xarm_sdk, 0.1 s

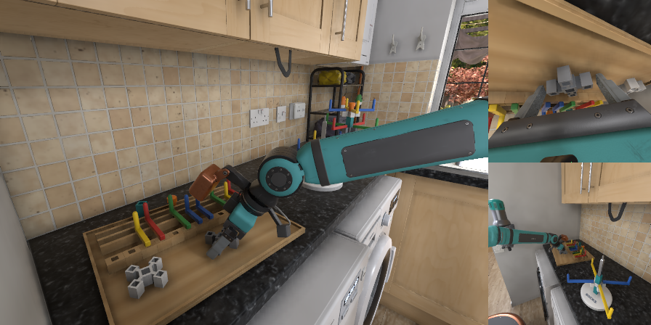R 565 541 26, 41 44 -80, -73 68 0, 96. Base. Camera 132 698 363, 85 -43 -31, -46 -89 -2
arm.set_servo_cartesian([565.2, 540.9, 26.1, 180.0, 37.0, -132.8])
arm.set_gripper_position(744)
base.move(0.0, 0.0, 0.0)

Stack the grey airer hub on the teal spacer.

arm.set_servo_cartesian([565.3, 540.9, 26.1, 180.0, 37.0, -132.6])
arm.set_gripper_position(435)
base.move(0.0, 0.1, 0.0)
